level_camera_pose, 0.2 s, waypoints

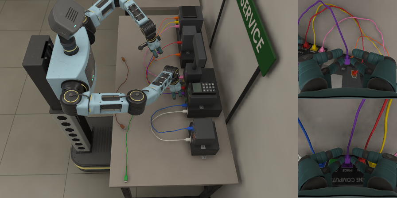R 181 1230 808, 27 96 2, -5 -1 100, 17, tips 19 -17 109, 19 17 109, -19 14 130, -19 -13 130. L 51 1099 1018, 23 97 11, -44 0 90, 17, tips 19 17 109, 19 -16 109, -19 -14 129, -19 13 130. Base. Camera 1270, 0 85 53, 100 -1 0
R545807452527596502495499600017t500500500i500500500m500500500r500500500 L513775504523597511456500590017t500500500i500500500m500500500r500500500 B500500500

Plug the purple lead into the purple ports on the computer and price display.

R547808452527596502495499600018m500486494r500514494 L513775505523597511456500590017m500514494r500486494
